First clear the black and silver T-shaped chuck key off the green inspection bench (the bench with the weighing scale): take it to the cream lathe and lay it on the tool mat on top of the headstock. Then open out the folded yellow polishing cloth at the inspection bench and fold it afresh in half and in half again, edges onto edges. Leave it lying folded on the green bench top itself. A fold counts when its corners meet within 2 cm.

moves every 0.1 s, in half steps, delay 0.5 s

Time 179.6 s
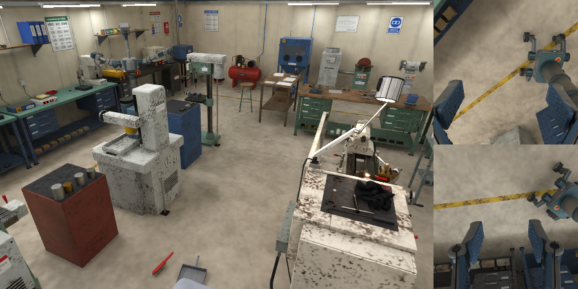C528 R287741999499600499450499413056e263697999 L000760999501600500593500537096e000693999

B504527512
B505531513
B505535515
B505539516
B506543518
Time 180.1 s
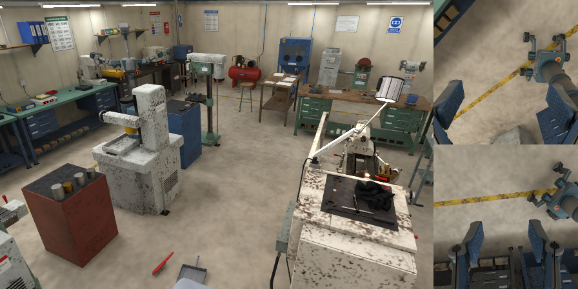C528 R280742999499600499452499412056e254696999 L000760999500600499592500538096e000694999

B507547519
B507550521
B507554522
B507557524
B508560525
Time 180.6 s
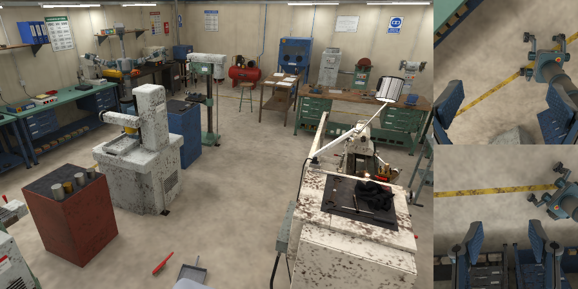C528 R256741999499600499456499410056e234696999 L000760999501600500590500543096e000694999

B508562526
B509565526
B509567527
B509569529
B509570530
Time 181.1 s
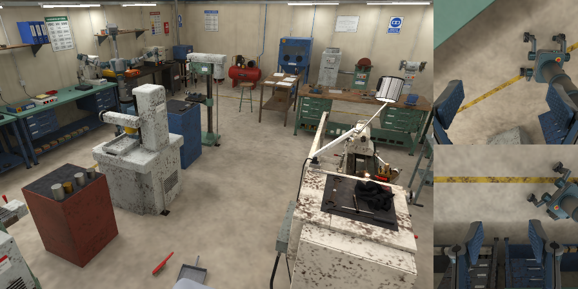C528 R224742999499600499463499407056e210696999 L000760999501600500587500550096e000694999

B509572530
B509574530
B509575531
B510575531
B510575531
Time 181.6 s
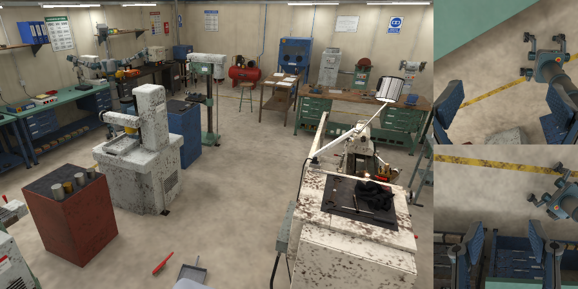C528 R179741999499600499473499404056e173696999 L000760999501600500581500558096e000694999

B509576531
B509576531
B510575531
B510574531
B509573531
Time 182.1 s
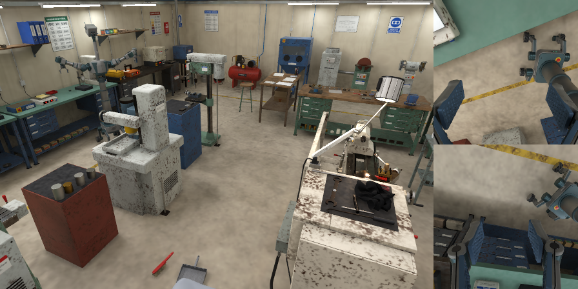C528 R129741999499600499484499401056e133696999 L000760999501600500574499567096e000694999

B509573530
B509571529
B509569529
B508567528
B508565527
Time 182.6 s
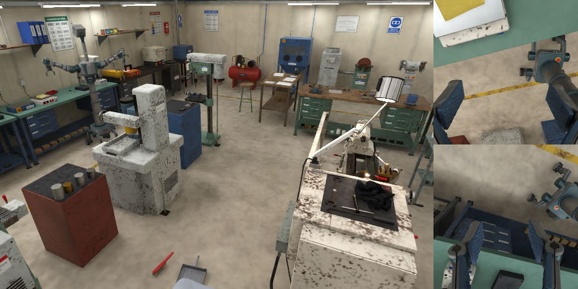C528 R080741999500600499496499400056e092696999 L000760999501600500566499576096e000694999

B508562526
B508559524
B508557523
B507554522
B507551521
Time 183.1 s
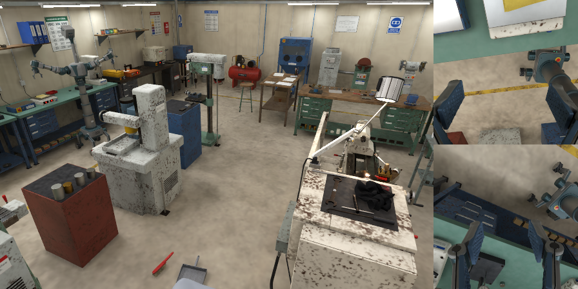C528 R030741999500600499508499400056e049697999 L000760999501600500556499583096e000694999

B506547520
B506543518
B505539516
B505535515
B505531513
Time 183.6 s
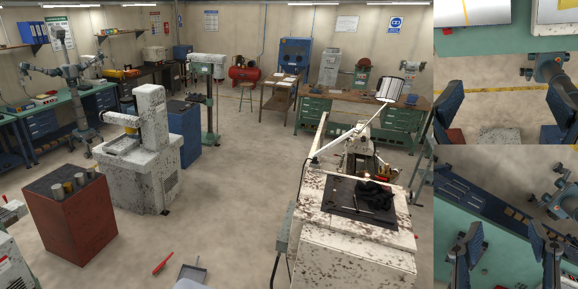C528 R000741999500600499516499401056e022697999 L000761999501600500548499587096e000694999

B504527511
B503523510
B503519508
B502514506
B501509504
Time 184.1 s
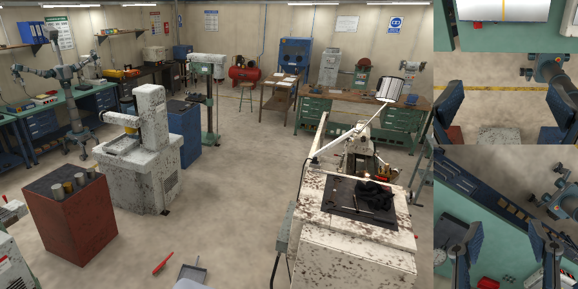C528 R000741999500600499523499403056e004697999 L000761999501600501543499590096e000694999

B501505502
hold
hold
hold
hold
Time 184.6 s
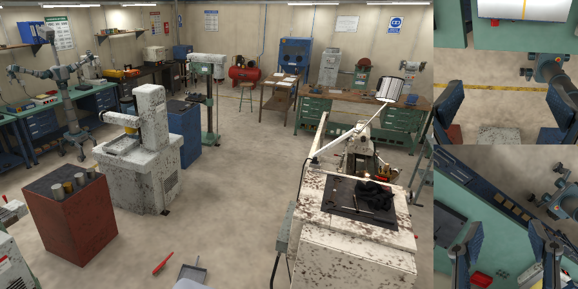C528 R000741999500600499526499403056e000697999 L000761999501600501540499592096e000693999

hold
hold
hold
R500500496 L500504496
R500514496e494504496 L502516496e500518500
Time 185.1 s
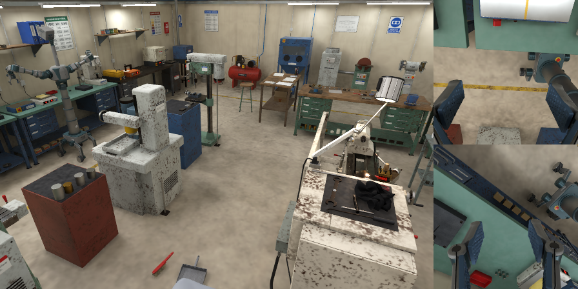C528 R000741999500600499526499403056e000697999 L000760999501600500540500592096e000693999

R502532496e492514494 L502532498e500538500
R502542496e492526494 L502544498e500548500
R502542496e494528496 L500544496e500546500
R502536498e494528496 L502538496e500542500
R502522498e494518498 L502522498e500530500
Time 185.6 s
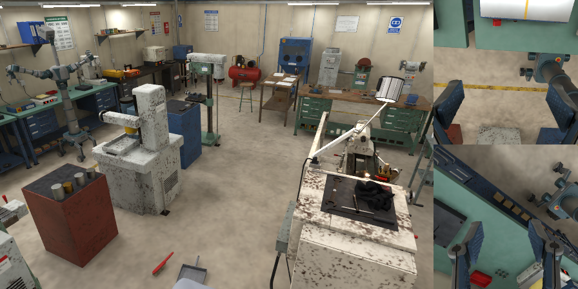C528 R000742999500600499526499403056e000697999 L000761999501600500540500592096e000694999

Re496504498
hold
L502498496
hold
hold
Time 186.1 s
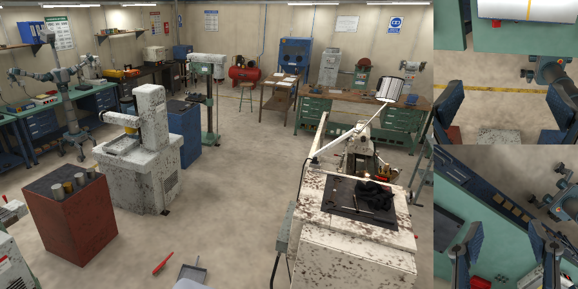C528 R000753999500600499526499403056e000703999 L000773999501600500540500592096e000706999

hold
R496502498500500502500
R482510500498498506500
R466518500496498510500
R448528502494498514500e490514524
R430538500492498520500e486518530
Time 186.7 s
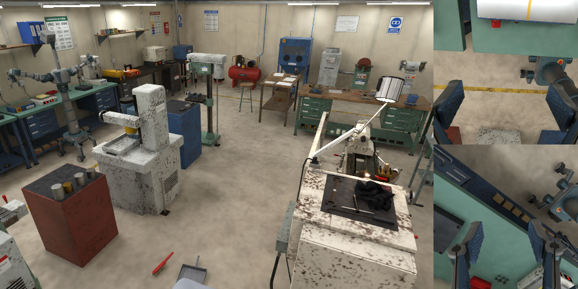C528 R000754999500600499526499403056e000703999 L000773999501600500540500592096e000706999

R414544498490498524500e484526536
R398548494486498528500e482532542
R382552488482498532500e476538548
R368554480480500536500e472546552
R354556470476504538500e466552554
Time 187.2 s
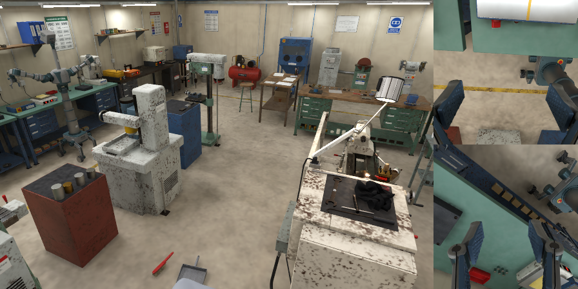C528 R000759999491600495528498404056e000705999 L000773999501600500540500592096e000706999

R342550460470506540500e458558556
R334546448464508540500e450566558
R328540438458510540500e446572554
R326534426452514538500e434572554
R324528418446516534500
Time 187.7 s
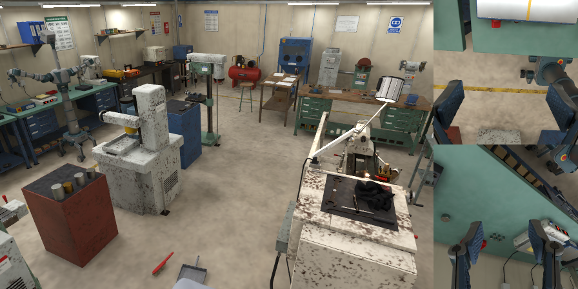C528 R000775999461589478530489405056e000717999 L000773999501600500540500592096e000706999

R326520408440518528500
R328514402436520524500
R334512394430522516500
R340512390426524508500
R342514390422526498500e394582508
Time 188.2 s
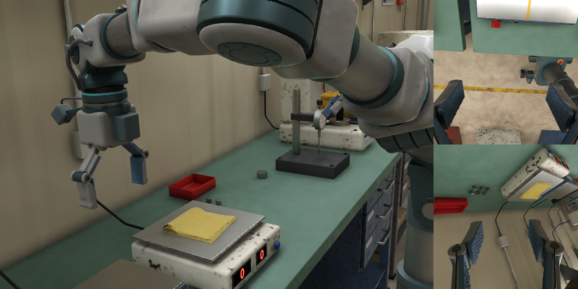C515 R580582605426556463516461409056e675531570 L460568407501600500552500585096e511501346

R329520419419530497500e389578514
R330528427419536483500e381572505
R340542440423540471500e382558497
R360548451434540463500e384538492
R381552458443540456500
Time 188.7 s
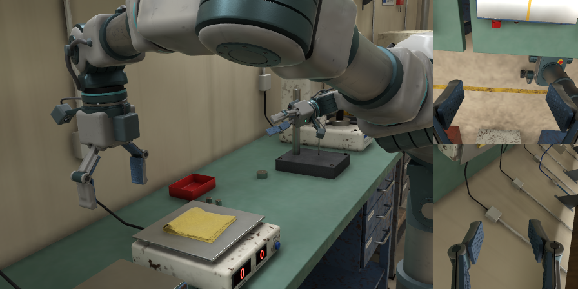C515 R532587585410513458513416447056e651554580 L460568407501600500552500585096e511501346

R403552459453538450500
R421552457462536449500e398500482
R438548450468532448500e402496478
R457546437474526445500e406488475
R474538429478522445500
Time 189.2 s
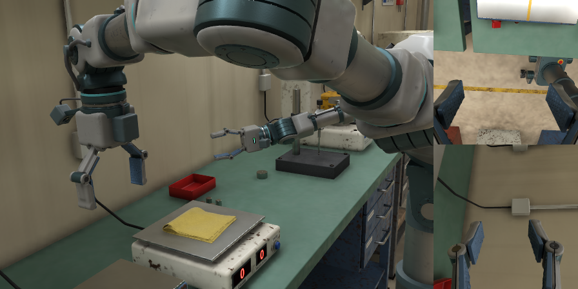C515 R494598571403514480485401506056e626566580 L460568406501600500552500585096e511501346

R491532421482518444500
R505524419488512445500
R517518419492508445500
R527508421495506448500
R536502426497504450500e438470464
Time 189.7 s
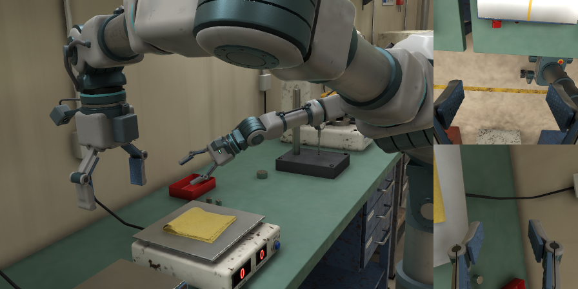C515 R475613555419558496447429547056e596565574 L460568406501600500552499585096e511501345

R541496432499502454500e442470464
R544490437500500458500e446472463
R545486447503498461500e453476464
R542484456503498465500e461480467
R537482462504498471500e463480469
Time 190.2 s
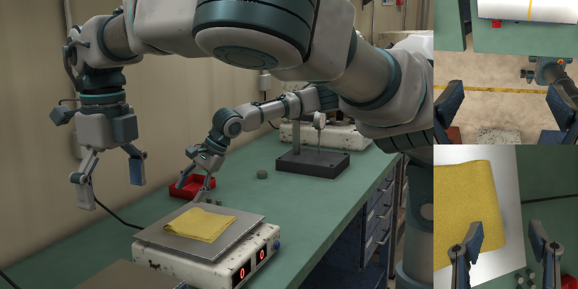C515 R478617535451587496427462556056e580560567 L459568406501600500552499585096e511501345

R534482471505498475500
R529484478503498479500
R522488485502498486500
R515490492503498492500
R510494497
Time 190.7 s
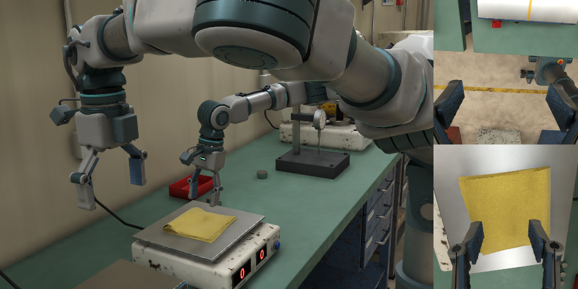C515 R489615519488599498417491555056e567552558 L460568406501600500552499585096e511501346

R506496499500500498500
hold
R502498500
hold
hold
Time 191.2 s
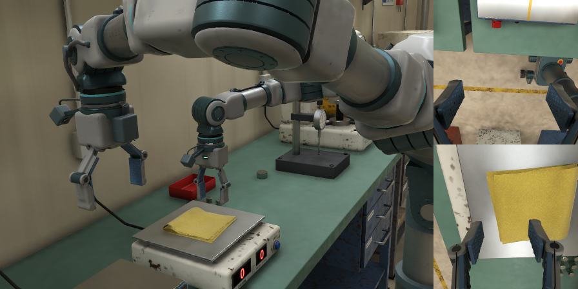C515 R494612515499600500416499554056e564549555 L460568406501600500552499585096e511501346

L503498495
L502500488
L503502477502500500500e506508487
L502504469504500499500e510512482
L501510464504500499500e513520476
L502516459504500499500e514530472
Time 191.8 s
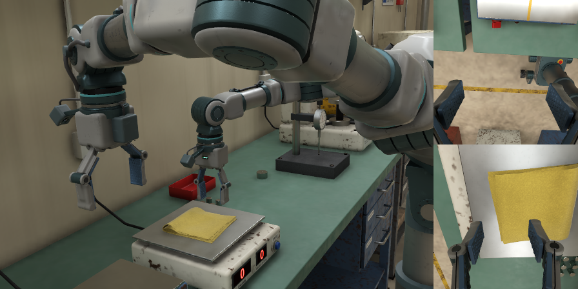C515 R494612515500600500416500554056e563550554 L460568406501600500552499585096e511501346

L506522459506500499500e514538470
L509528462508504497500e514542470
L511536466508506497500
L513544476510510497500
L516552488509514495500e503568479
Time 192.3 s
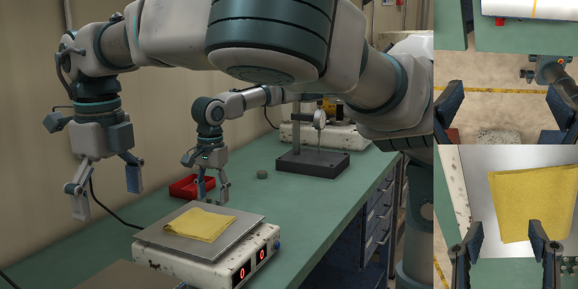C515 R494612515500600500416500554056e563550554 L459570400501600503552497585096e514505341

L519556503511518494500e496580486
L519560522511522494500e489588493
L520560540512528496500e479588505
Re493500495 L520556556512534496500e472590518
L520550572512538498500e464584529
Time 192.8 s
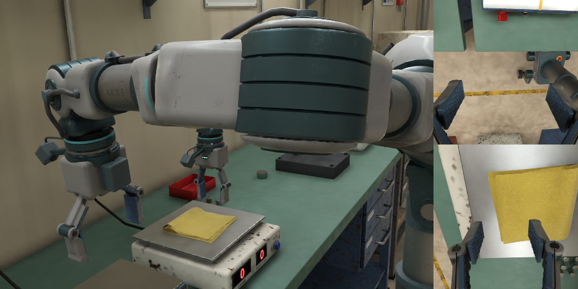C515 R494612515500600500416500554056e563549554 L460580391504599511556488582096e518518332

L519540588510542503500e456574543
L520534596508544503500e451566553
L518524598507546505500e448550560
L518514598503548508500e447536566
L520504596502550512500e447518568
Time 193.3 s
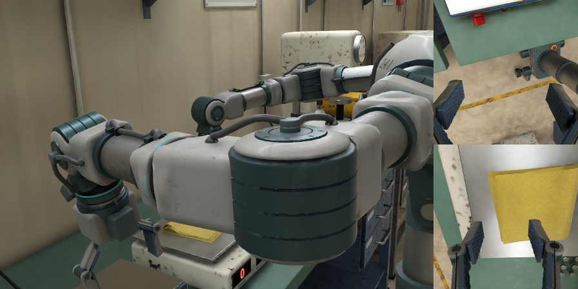C515 R494612515500600500416500554056e563549554 L465598400514597521575476562096e513543333

L519498590500548514500e449506570
L516492583498546514500e453498569
L512486573494544515500e457492569
L511484563494540517500e463482564
L510484555494536515500e468478559
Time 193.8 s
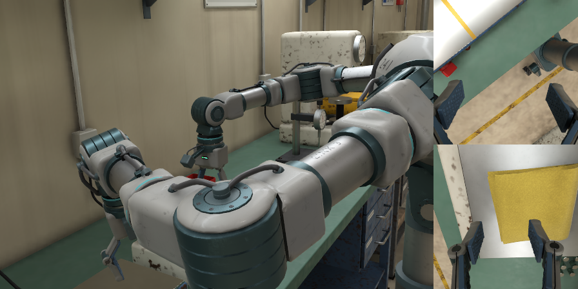C515 R494612515500600500416500554056e563549554 L469606426519596519595477523096e500554349

L508482545492530515500e473474552
L505482536492526515500e478478548
L504484528493522511500e485480534
L503488520495516509500e488480530
L502490514497510507500e492484517
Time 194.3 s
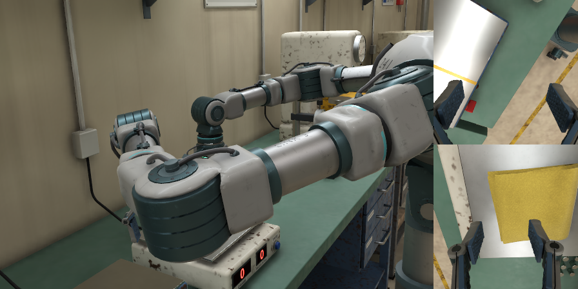C515 R494612515500600500416500554056e563549554 L472604444512599509598489486096e490552363

L503492508499506504500
hold
hold
hold
hold
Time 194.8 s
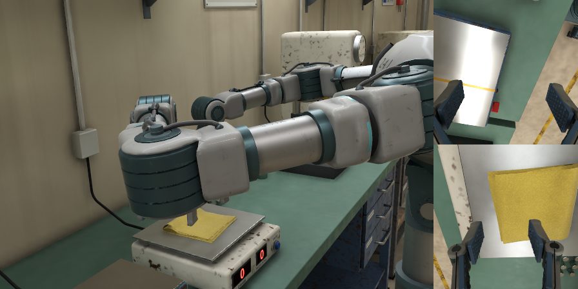C515 R494612515500600500416500554056e563549554 L472600454501600500593499463096e485545375

L504496501
L506494501
L508494501
hold
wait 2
R496508499
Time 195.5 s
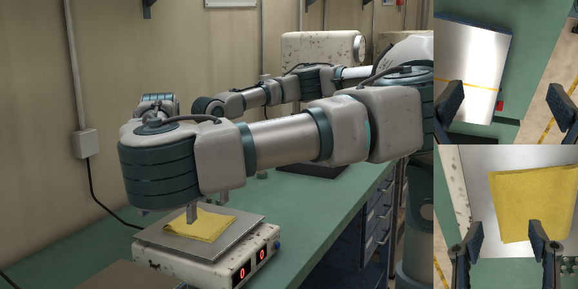C515 R494612515500600500416500554056e563549554 L473600455500600500592500461096e485545375

R485524496500498500497
R471546492500496500500
R460560488500494500497
R462564487500494502500
R468558490502494502500
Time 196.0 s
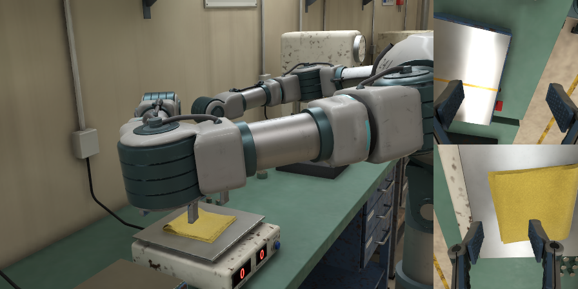C515 R494612515500600500416500554056e563549554 L473600455500600500592500461096e485545375

R481546495
R493532497 L504496501
R502520500
R504512501
hold
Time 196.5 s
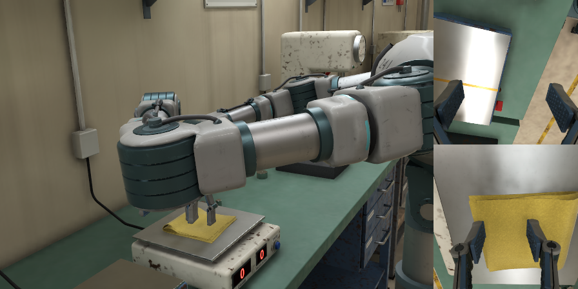C515 R484628512501600500413501550052e556558542 L473600454500600500592500461096e485545375

hold
hold
R504504501498500500496
R504502501498500500492
R504502501500500500500
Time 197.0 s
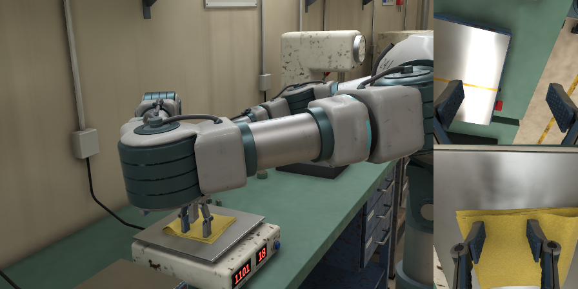C515 R482633512500600501413500550052e555561539 L473599454500600500592500461096e485545375

R504502501500500500497
hold
R504504501500500500496
hold
R506502501500500500496
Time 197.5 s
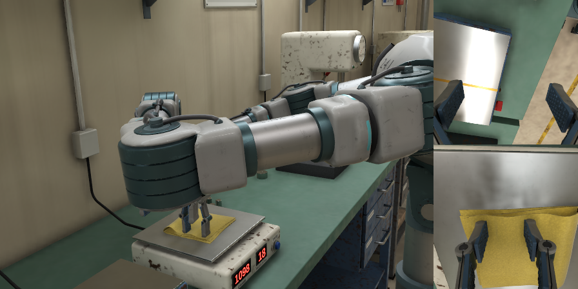C515 R482633512500600500413500550045e556561539 L473600455500600500592500461096e485545375

hold
R504504501500500500496
hold
R505502503500500500493
R504502501
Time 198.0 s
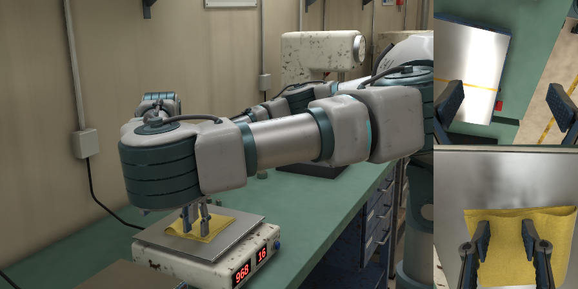C515 R482632511500600500413500549036e556561539 L473600454500600500592500461096e485545375

R504504501500502500494
hold
R506504501500500498490
hold
R506504499500500500493
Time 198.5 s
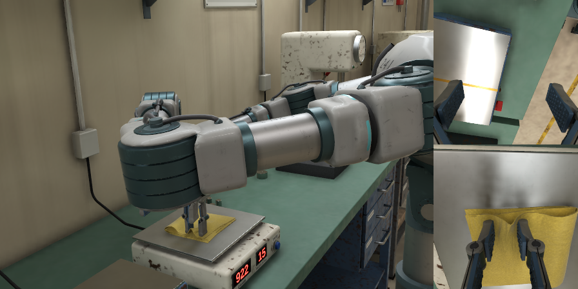C515 R482632512500600500413499549027e556560539 L473600454500600500592500461096e485545375

hold
R506502501498500500495
R504502501
hold
hold
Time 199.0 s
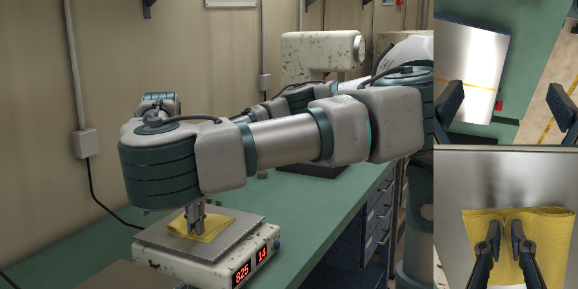C515 R482632512500600501413499550005e556560539 L473600455500600500592500461096e485545375

hold
hold
R504496501
R503486504e495490497
R501472506500502500500e496480501 L503498504
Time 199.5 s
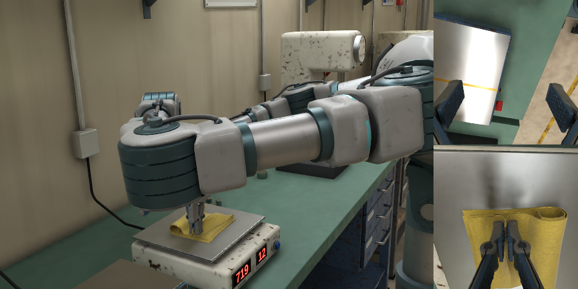C515 R482632512500600500413500550002e556561540 L473600455500600500592500461096e485545375

R501460510498504500500 L505500509500500500494
R503462518494508499500 L507506523500502500500
R502468526490512499500 L510510539500504500490
R499478536486518500500 L512516553500504500500
R498484541484522498500 L513520561500506500492
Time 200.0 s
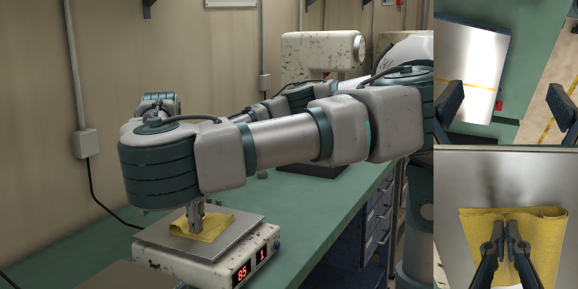C515 R482631512500600500413500550002e556560540 L473600455500600500592500461096e485545375

R500488540482524499500 L513520563500506502500
R499486538484524498500 L511520561500504502492
R499486538484522498500 L513520561500504500500
R499486538484522498500 L513520561502506500493
R499486538484524498500 L511520561502506502500
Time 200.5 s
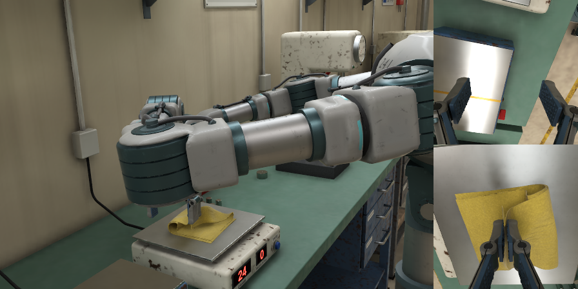C515 R481623520500600490421506561002e558556545 L475604465501600500591499458076e483547386

R499486538484524500500 L510520559500506502493
R499486538484522500500 L512518559
R501488534484520498500 L512516555502504500500
R502490526488516500500 L510512541502504500500
R502492516494510499500 L508508525
